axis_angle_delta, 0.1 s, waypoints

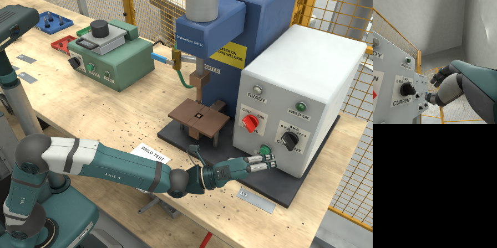R 617 437 1062, 50 85 -18, 62 -21 75, 28, tips 15 25 124, 21 69 125, 4 68 125. Camera 770 -100 1673, -44 59 -68, 80 60 -1

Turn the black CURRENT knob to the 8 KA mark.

position: 0.0 0.1 0.0; rotation: -0.43 -0.36 0.83 0.2; gripper: 2.8; thumb: 0.0 -0.1 0.0; index: 0.0 0.0 0.0; middle: 0.0 0.0 0.0
